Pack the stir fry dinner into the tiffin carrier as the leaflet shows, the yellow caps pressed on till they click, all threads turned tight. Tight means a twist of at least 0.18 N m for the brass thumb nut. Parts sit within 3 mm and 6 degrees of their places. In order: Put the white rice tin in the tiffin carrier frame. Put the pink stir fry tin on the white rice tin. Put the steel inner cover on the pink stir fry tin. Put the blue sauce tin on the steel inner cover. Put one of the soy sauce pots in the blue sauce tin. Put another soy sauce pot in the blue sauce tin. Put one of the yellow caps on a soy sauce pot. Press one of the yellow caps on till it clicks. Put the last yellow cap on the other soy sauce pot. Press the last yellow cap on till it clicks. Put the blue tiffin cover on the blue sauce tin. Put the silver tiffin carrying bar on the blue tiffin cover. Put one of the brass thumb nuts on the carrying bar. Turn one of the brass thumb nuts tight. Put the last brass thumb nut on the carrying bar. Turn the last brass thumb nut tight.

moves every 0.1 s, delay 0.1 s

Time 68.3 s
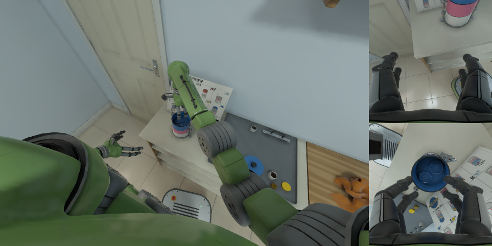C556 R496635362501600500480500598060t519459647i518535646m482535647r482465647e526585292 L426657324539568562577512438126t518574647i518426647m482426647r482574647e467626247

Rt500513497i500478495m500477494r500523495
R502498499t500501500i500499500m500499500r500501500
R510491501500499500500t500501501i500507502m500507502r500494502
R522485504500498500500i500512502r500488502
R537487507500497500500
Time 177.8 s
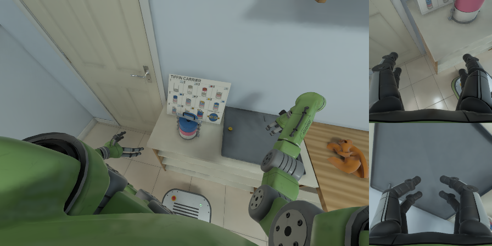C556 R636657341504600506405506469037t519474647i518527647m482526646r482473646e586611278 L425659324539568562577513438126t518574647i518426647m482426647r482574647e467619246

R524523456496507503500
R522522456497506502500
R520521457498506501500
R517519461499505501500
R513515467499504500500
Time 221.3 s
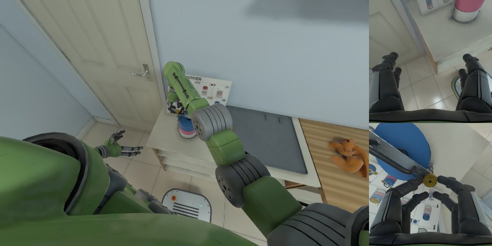C556 R489642372500600500410500457027t518478647i518522647m482513644r482487644e521577302 L426656324539568562577512438126t518574647i518426647m482426647r482574647e468617246

R494499493501442500500t500496499i500504500m500504500r500496500
R495499492500443500500t500497500i500502500m500507501r500493501
R497499491500443500500t500499500m500508502r500492502
R499500490500443500500m500507502r500493502
R501500489500443500500t500502500i500497500m500500501r500500501
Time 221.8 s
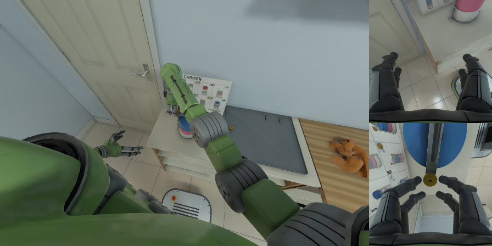C556 R486642369500600500495500400033t518475646i518524647m482521646r482479646e520584299 L426656324539568562577512438126t518574647i518426647m482426647r482574647e468617246

R503499490500442500500t500505500i500495500m500497501r500503501
R504499491500447500500i500495500
R504500494500467500500t500505500i500496500
R502500498500492500500t500502499i500495498m500496498r500504498
R499499502500519500500t500504498i500493497m500494497r500506497
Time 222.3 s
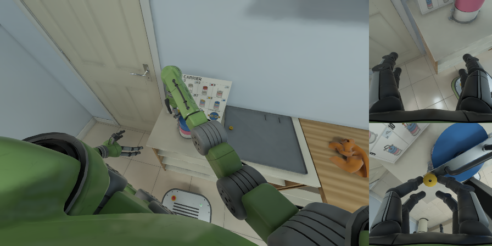C556 R487642366500600500562500421025t518480647i518520647m482518646r482482646e521590296 L426656324539568562577512438126t518574647i518426647m482426647r482574647e468617246

R498499504500540500500
R498499506500549500500t500505499i500491498m500495499r500505499
R500499506500550500500i500492498
R501498506500549500500
R503499506500550500500
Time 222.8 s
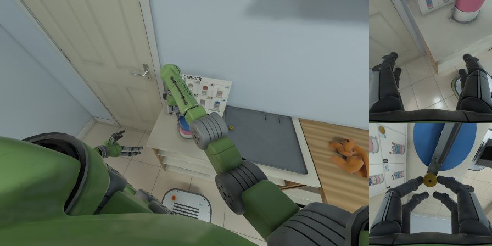C556 R486642369500600500491500400023t518480646i518519646m482511644r482489644e520584299 L426656324539568562577512438126t518574647i518426647m482426647r482574647e468617246

R504499506501550500500
R505499505501550500500
R506499504500550500500
R507499503500546501500
R505499501500529501500
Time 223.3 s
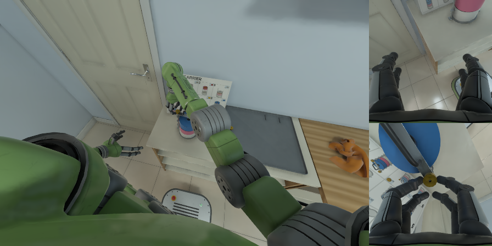C556 R489642372500600500411500455023t518480647i518519646m482511644r482489644e521575302 L426656324539568562577512438126t518574647i518426647m482426647r482574647e468617246

Re501525499
hold
R501499498501500500500
Re499526500
R501499498500500500500
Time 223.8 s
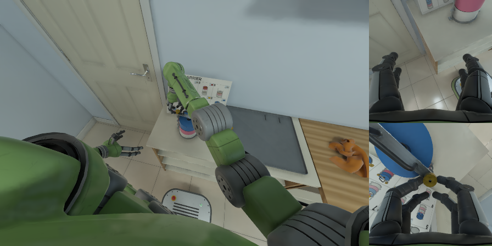C556 R489642372500600501407500463024t518480647i518519646m482511644r482489644e521575301 L426656324539568562577512438126t518574647i518426647m482426647r482574647e468617246

hold
hold
R503498499500512500500e500507501 Le499499500
R504498500500523500500e501512502 Le499498500
R504499499500517500500e501508501
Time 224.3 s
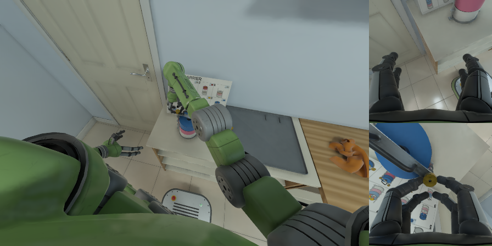C556 R490641373500600500402500479024t518480647i518519646m482511644r482489644e521577302 L426655324539568562577512438126t518574647i518426647m482426647r482574647e468616246

R502499498e500502501
R501499498500501500500t501504499i499495499m500502501r500498501e499500501
Ri499495499e499500501
Ri499495499
R501499498i499495498
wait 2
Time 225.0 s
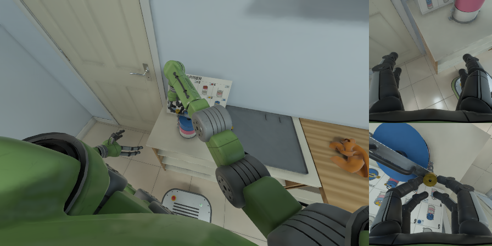C556 R490641373500600500401500484024t518480647i518520646m482513645r482487645e521577302 L426655324539568562577512438126t518574647i518426647m482426647r482574647e468616246

Rt500502499i500497499
R501499497500496500500t500499500i500500501
R498499497500481500500i500501500m500501500r500499500
R496500496500465500500t500498500i500501500m500502500r500498500
R495499495500457500500t500498500i500502500m500503500r500497500
R495500494500455500500t500497500i500503500m500504500r500496500
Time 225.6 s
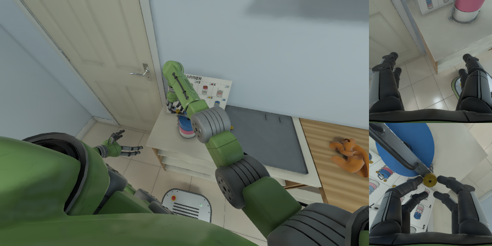C556 R489641372500600500418500443028t518477647i518522647m482514645r482486645e521579301 L426655324539568562577512438126t518574647i518426647m482426647r482574647e468616246

R496499494500455500500i500503500m500509501r500492501
R497499493500455500500r500492501
R498499492500455500500m500506501r500493501
R499499492500458500500t500504500i500496500m500498501r500501501
R500499495500474500500t500506500i500494500
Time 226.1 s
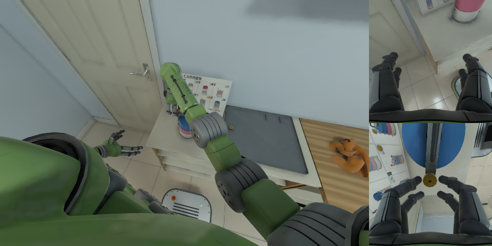C556 R487641369500600500487500401032t518476647i518524647m482522646r482477646e520585299 L426655324539568562577512438126t518574647i518426647m482426647r482574647e468616246

Rt500506500
R501500498500499500500t500501500i500494500m500495500r500505500
Ri500499499m500495500r500505500
Rm500495500r500505500
Rm500495500r500505500
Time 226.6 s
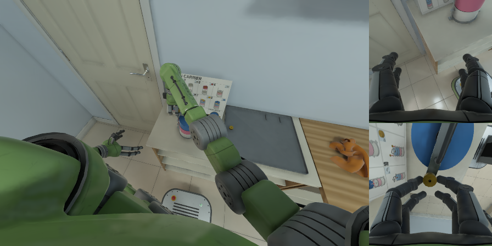C556 R486641368500600500495500400025t518479647i518520647m482516647r482484647e520586299 L426655324539568562577512438126t518574647i518426647m482426647r482574647e468616246

Rm500495500r500505500
R501499499m500495500r500505500
Ri500501500m500495500r500505500
Rm500495500r500505500
Rm500495500r500505500
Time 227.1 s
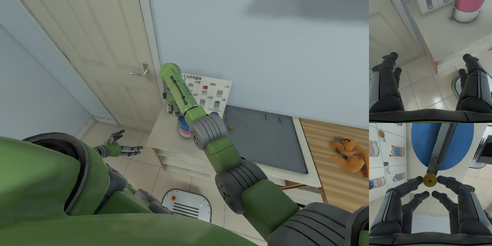C556 R486641368500600500495500400026t518479647i518521646m482509647r482491647e520585299 L426655324539568562577512438126t518574647i518426647m482426647r482574647e468616246

Rt500506498i500494498m500494497r500506497
Rt500516494i500480493m500482490r500518490
Rt500524489i500469485m500471481r500529481
Rt500525488i500467483m500469479r500531479
Rt500525488i500467483
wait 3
R501498499500507500500
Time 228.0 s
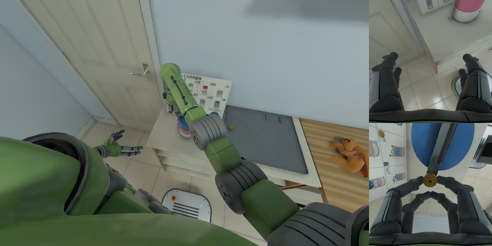C556 R487641368500600500495500400021t518481646i518518646m482505645r482495645e520586299 L426655324539568562577512438126t518574647i518426647m482426647r482574647e468616246

R501498500500513501500
R501498501501515501500
R501498501501515500500
R501498501500515500500
R502498501500515500500
